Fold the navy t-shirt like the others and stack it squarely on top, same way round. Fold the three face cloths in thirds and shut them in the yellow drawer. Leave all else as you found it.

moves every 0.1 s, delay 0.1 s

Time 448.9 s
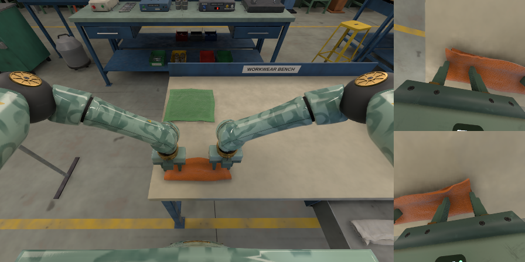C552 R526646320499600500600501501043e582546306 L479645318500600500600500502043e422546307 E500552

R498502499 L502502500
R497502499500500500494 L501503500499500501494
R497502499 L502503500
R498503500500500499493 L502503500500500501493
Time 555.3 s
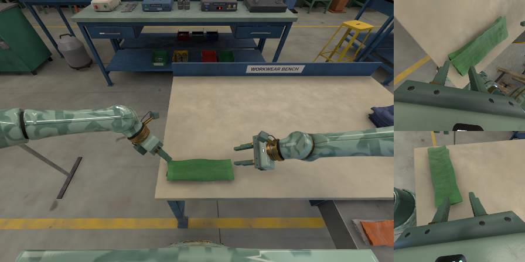C552 R538631324432569526513477596045e619541284 L473630324547588492566459437046e393553291 E500552

R499501498492515496500e481476520 L504500497499493505503
R498501497492515496500e486486513 L504500497499493505500
R498502497491515495500e488492510 L504500497500493505500
R498502497491515496500 L504501497500493505500
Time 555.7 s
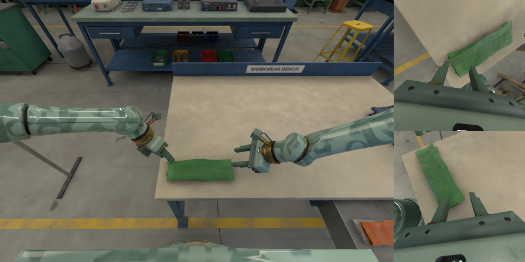C552 R537632323443576531534488593048e613534290 L475631323541591495575463445049e396551293 E500552

R497501496491515496500e487494510 L504501497499493505500
R497501496491515496503e485493511 L504500497499493505500
R498501496491515496500e486492510 L503500497499493506503
R498500496492515496500e486495509 L503500497499493506500
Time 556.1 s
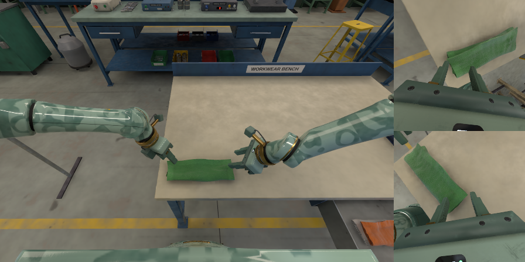C552 R536632322453582532552496586051e609532294 L477631322535594497582468453049e398549295 E500552

R497501496492515496500e488498508 L504500497500493505500
R497501496491514496500e489499507 L504501496500493505500
R496502497491514496500e489501507 L504501497499493505500
R495503497492515496503e489505507 L504502498499493505500
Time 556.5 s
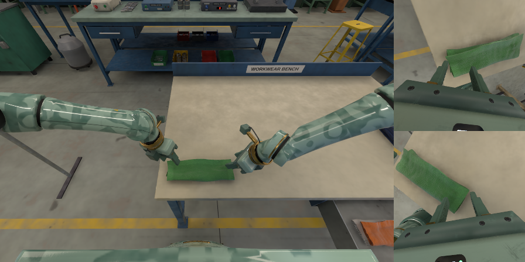C552 R534633321467590530571503570051e602531298 L479632321527596500590475464052e403546299 E500552

R495504498492515496500e488507507 L504503498499493506500
R495503498492514496500e490507506 L504502498499493505503
R496503498492515496500e491509505 L504502498500493505500
R495504497491515496500e491509505 L504502497500493505500
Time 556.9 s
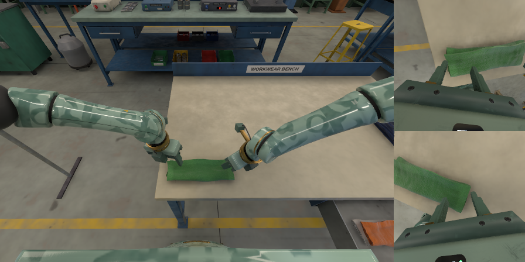C552 R532634320477594526584506554054e599533300 L480633320520598501594481473055e407546301 E500552

R495504497491515496500e490510505 L505502497499493505500
R495503498492515496500e489510505 L504503497499493505500
R495503498492514496500e490511504 L504503497499493506500
R494503497492514496503e490511504 L504502497499493506500
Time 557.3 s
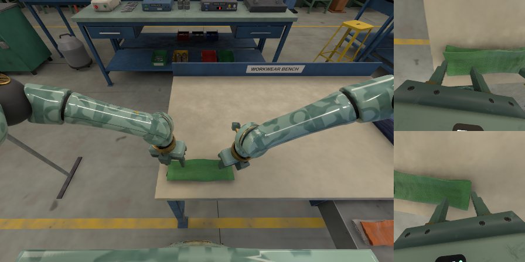C552 R530636319489598516595506530054e594538302 L482635319510599501598490485055e415545304 E500552

R495503497492515496500e487507505 L505502497500493505500
R495503497492515496500 L505502498500493505500
R494503497492514496500 L504502498499493505500
R495503497492513496500 L503502497499493505500
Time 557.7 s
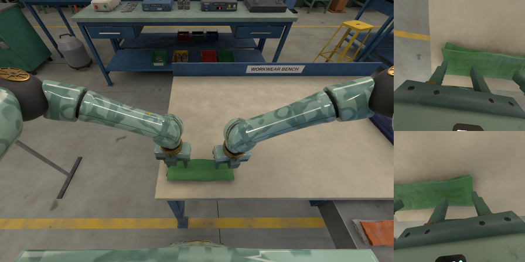C552 R528638317497600505600502507057e587540305 L485636318503600500600497496055e422544306 E500552

R497501498495509498500 L502501498
R499500499
hold
L501499499500500500500
hold
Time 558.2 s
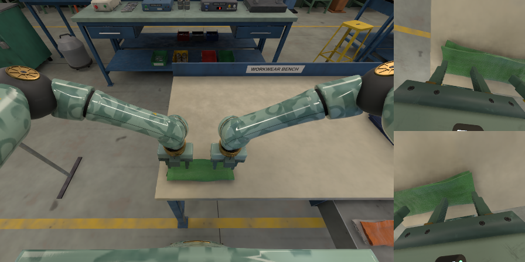C552 R527638317499600500600501499057e585541306 L485636317500600500600500500055e424544307 E500552

R500501500 L500501500
R500506502 L499507499
R499512503500499499500 L498513499
R499515504 L498515499
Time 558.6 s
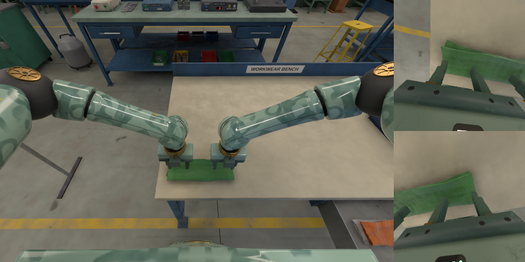C552 R527639317499600500600501499057e585541306 L485638317500600500600500500055e424545307 E500552

R499514504 L497514499
R500508502 L498509499
R500502501500500500500
R500500500500500500497
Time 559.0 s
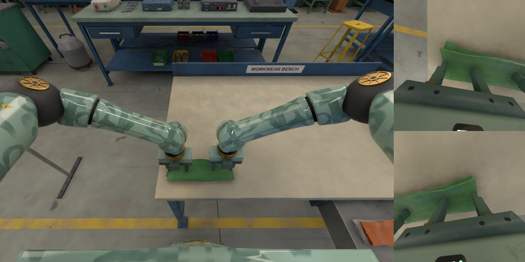C552 R526645319500600500600500500057e583546306 L484643317500600500600500500055e425549306 E500552

R500500500500500500509
hold
hold
R500500499 L500500500
R500502499 L500502500
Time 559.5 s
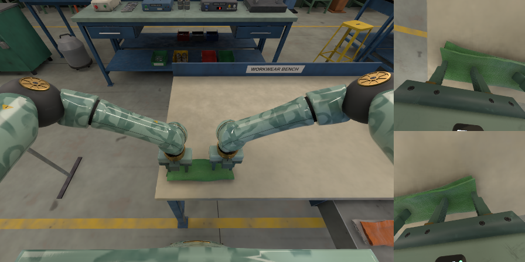C552 R526645319500600500600500500056e583546306 L484643317500600500600500500055e425549306 E500552

L500504499
R500502500 L500504499
R500502500 L500504500
hold
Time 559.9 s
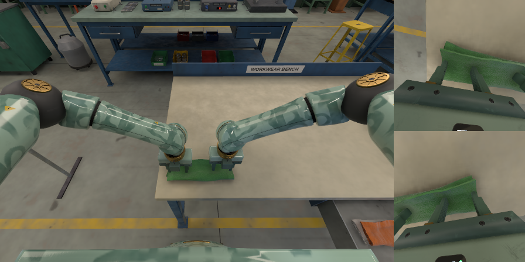C552 R526646319500600500600500500056e582546306 L484645317500600500600500500055e425550306 E500552

R500502500 L500503499
R500503500
hold
L500504500
R500503500
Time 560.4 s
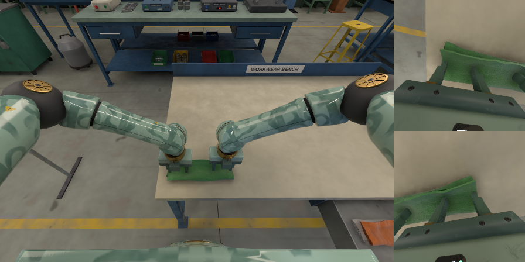C552 R526646319500600500600500500056e582547306 L484645317500600500600500500054e425550307 E500552

L500503499
R500503500500500500497 L500503499500500500497
hold
R499503499500500500496 L501504500500500500497
hold
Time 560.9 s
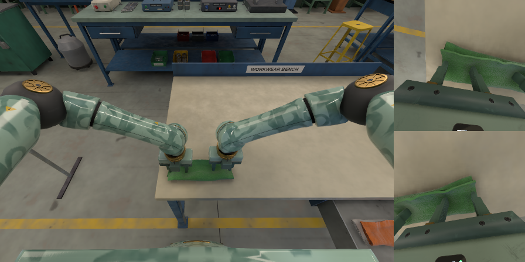C552 R526646319500600501600500500049e582547306 L485645317500600500600500500049e425550307 E500552

R499503500500500500496 L501503499499500501497
L501504499
R500503500500500499496 L501504500500500500496
R499503500
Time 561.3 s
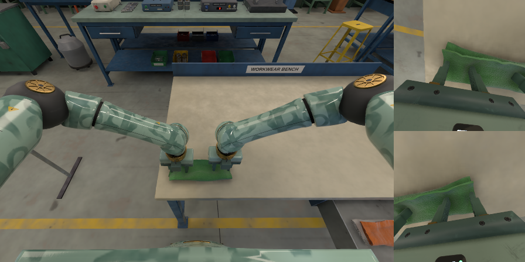C552 R525646319500600501600500500042e581547306 L485645317500600500600500500043e426550307 E500552

R499503500499500500496 L500504499500500500496
R499503500
R499503500500500500496 L500504500500500501496
L501504500
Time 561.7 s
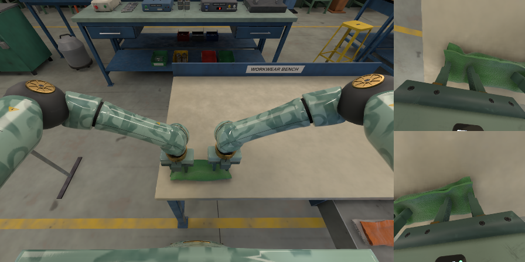C552 R525646319500600500600500500036e581547306 L486645317500600500600500500036e426550307 E500552

R499504500500500500496 L500504500500500500496
R499503500 L501504500
R499503500500500500496 L500504500499500501496
L500504500
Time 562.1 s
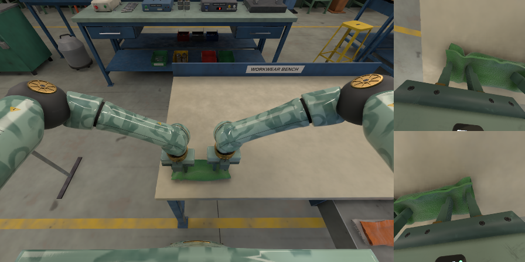C552 R524646319500600500600500500029e581547307 L487645317500600500600500500030e427550307 E500552

R499503500500500499495 L500504499500500500495
L501504499
R499503500500500500496 L500504499500500500496
R499503500 L501504499
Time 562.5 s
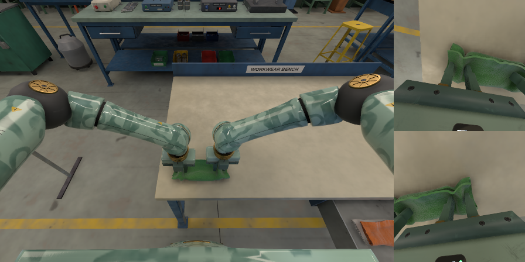C552 R524646319500600501600500501022e580547307 L487645317501600500600499500023e427550307 E500552

R500504500499500500496 L500504500499500501495
R499503500 L500504500
R499503500500500499494 L500504500500500500495
hold
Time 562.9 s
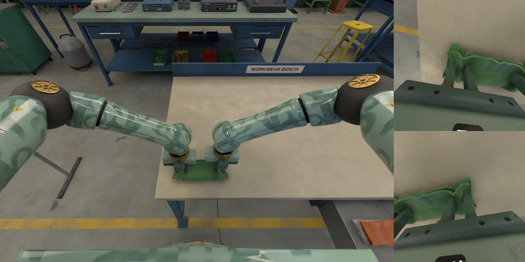C552 R523646319500600500600500501016e580547307 L488645317500600500600500500016e428551307 E500552

R500503500500500500495 L500504499500500501495
hold
R500504500500501500493 L500504499500500501493
R499503500500501499493 L500504499500500500493
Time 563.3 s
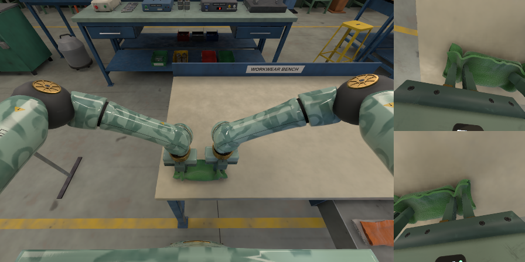C552 R522646319500600500600500501012e579547307 L488645317500600500600500500012e428551307 E500552

R499503500500500499494 L500505500499500500494
R499504501500500500494 L501504500499500500494
R500503501499500500495 L501504500500500500495
R500503500
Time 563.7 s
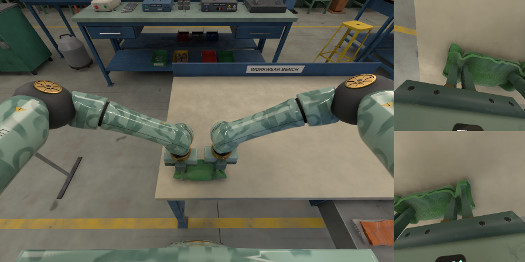C552 R522646319500600501600500500011e579547307 L489645317500600500600500500011e429551307 E500552

R499503500500500500500
L501504499
hold
hold
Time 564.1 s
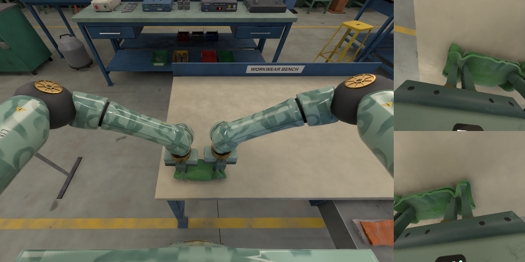C552 R522646319500600500600499500011e578547307 L489645317500600501600500500011e429551307 E500552

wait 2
R500497500 L500497500
R500491500 L500491501
R500487501 L500487501
R501484501 L500483501
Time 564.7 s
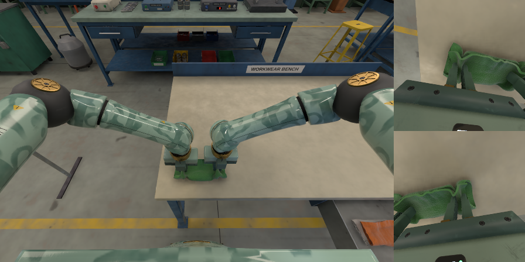C552 R522644319500600500600500500011e579545307 L489642317500600500600500500011e428548307 E500552

R501477503 L499477505
R500471505 L499472508
R500469507 L500469509
R500471506 L500471509
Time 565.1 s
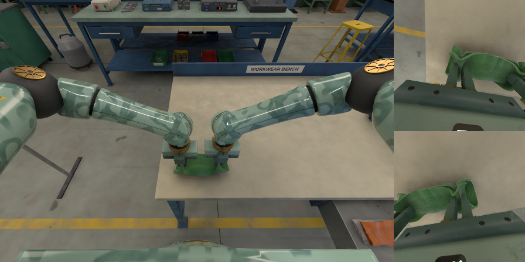C552 R522633321500600500600500500011e581537307 L489632320501600500600499500011e426540308 E500552

R501482504 L500482505
R500494501
L500499500
hold
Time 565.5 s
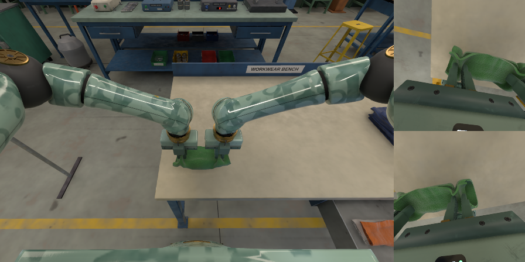C552 R522627322500600500600500500011e582534307 L489625322500600500600500500011e426537308 E500552

hold
B498495500
B495486500
L501500499500499501500 B491476500
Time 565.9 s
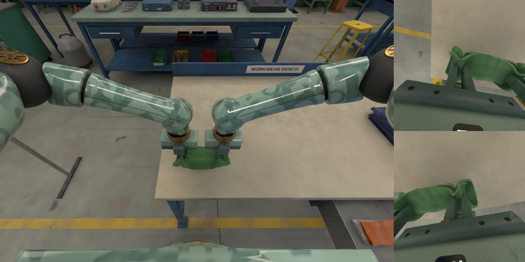C552 R522627322501600500600499500011e584534306 L489625321501600500600499500011e428537307 E500552

B488468499
B485462499
B484459499
B484459499
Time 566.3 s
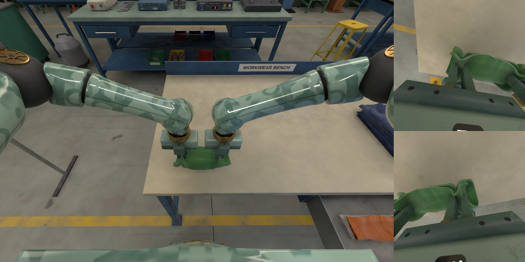C552 R522627322500600500600500500011e584534306 L489625322500600500600500500011e428537307 E500552

B485460499
B486464499
B489470499
B492479500
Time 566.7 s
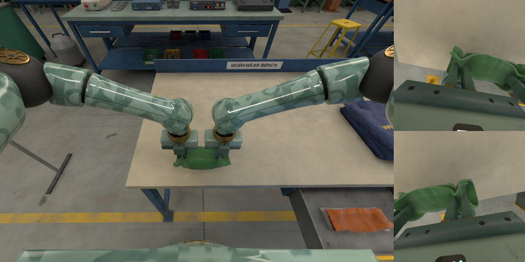C552 R521627322500600500600500500011e583534306 L489625322500600500600500500011e427537307 E500552

B496489500
B498495500
L498500500 B495494500
B490489500
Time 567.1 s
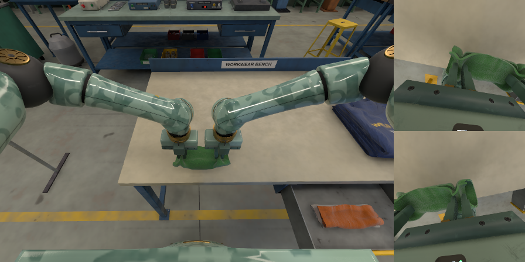C552 R522627322500600500600500500011e582534307 L489625322500600500600500500011e426537308 E500552

B485483500
B480477500
B476472501
B473468501
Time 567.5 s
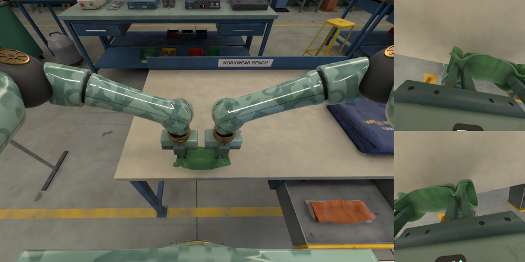C552 R522627322500600500600500500011e584534305 L489625321500600500600500500011e428537306 E500552

R501499499 B471465501
B469463500
B468463500
B468462501
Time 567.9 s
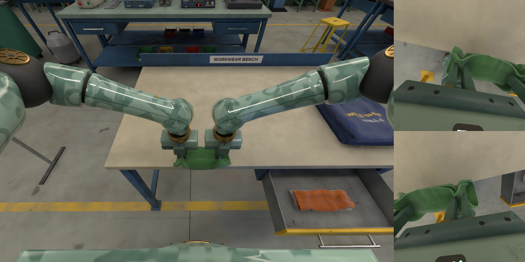C552 R522627322500600500600500500011e584534305 L489625322500600500600500500011e428537306 E500552

B469464501
B471466501
B474469500
B477473500
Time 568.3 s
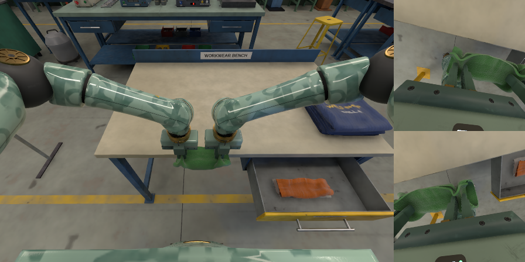C552 R522627322500600500600500500011e582534307 L489625322500600500600500500011e426537308 E500552

B481478500
B486483500
B491489500
B496495500
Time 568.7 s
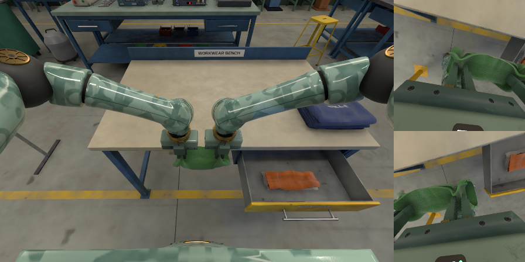C552 R522627322500600500600500500011e582534307 L489625322500600500600500500011e426537308 E500552

B499495500
B501488500
B501478500
B500468500
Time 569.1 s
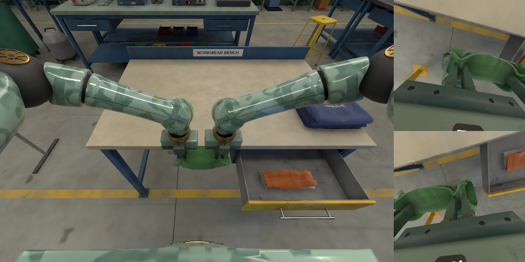C552 R522627322501600500600499500011e585534307 L489625322500600500600500500011e429537308 E500552

B500460499
B500454499
B500449499
B500447499
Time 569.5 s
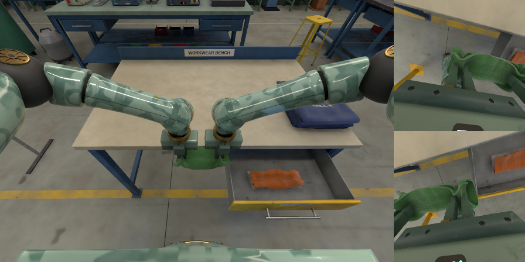C552 R522627322500600500600500500011e585534307 L489625322500600500600500500011e429537308 E500552

B500445499
B500446499
B500448499
B500452499
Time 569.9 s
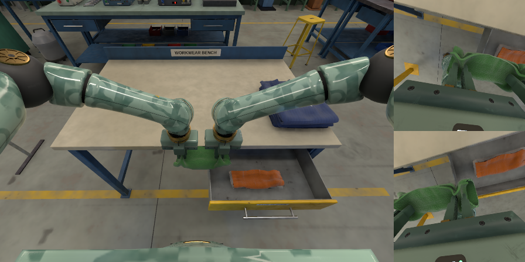C552 R522627322500600500600500500011e584534307 L489625322500600500600500500011e429537308 E500552

B500457500
B500465500
B500473499
B500482499
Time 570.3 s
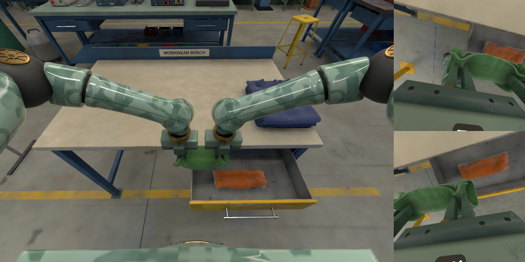C552 R522627322500600500600500500011e583534307 L489625322500600500600500500011e427537308 E500552

B500492500
hold
hold
hold
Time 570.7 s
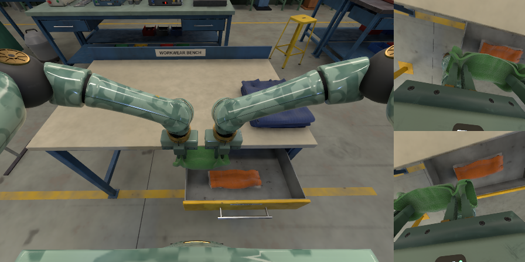C552 R522627322500600500600500500011e582534307 L489625322500600500600500500011e426537308 E500552

hold
R518500501 L518500501
R533500502 L534500502
R541500502 L541500502
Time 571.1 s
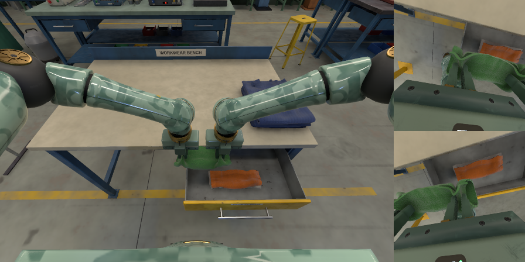C552 R525627323500600500600500500011e585534306 L492625322500600500600500501011e429538308 E500552

R541500502500499500500 L541500502
R538500502 L540500502
R538500502 L540500502501499499500
R540500503 L540500502
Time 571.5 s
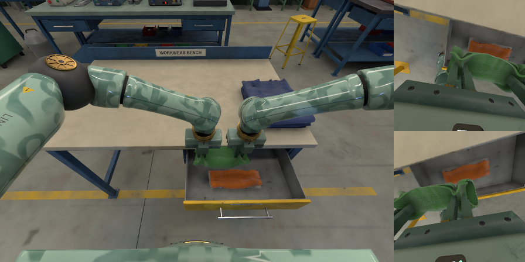C552 R542627323500600500600500501011e599534300 L509626323499600499600501501011e445540309 E500552

R540500503 L540500503
R539500503 L540500503
R536500502500499500500e527507478 L538500502
R522500501e517509485 L523500501
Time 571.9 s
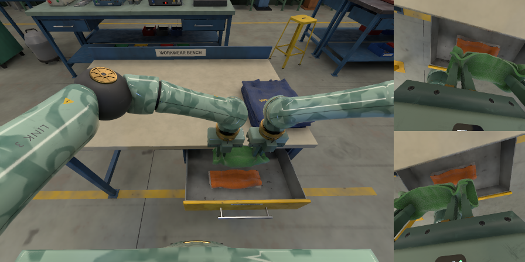C552 R562627325500600500600500501011e614535289 L529626324500600499600500501011e466546304 E500552

R507500500 L508499500
hold
L498500500
hold
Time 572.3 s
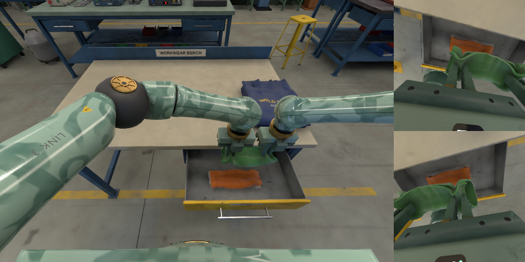C552 R565628325500600500600500502011e616536288 L533626324500600500600500501011e468546304 E500552

hold
R501499500
R501499500 L500500500
L501500500
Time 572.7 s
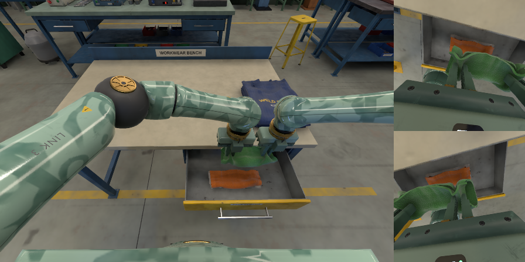C552 R566628325500600500600500502011e616536288 L533626324500600500600500501011e468546304 E500552

hold
hold
hold
R500502500 L500501499
R500506500e503511499 L500506499e498510502
